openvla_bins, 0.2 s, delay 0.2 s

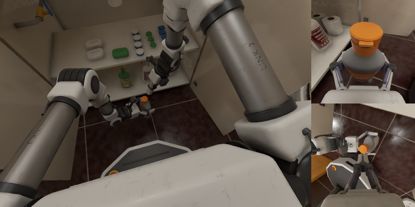R -29 -59 732, -41 56 72, 73 -27 63, 0. L -39 5 862, 77 -29 56, 55 74 -38, 80. Camera 981, 0 -45 -89

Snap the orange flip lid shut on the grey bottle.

128 128 128 128 128 128 0 125 125 129 130 127 125 185
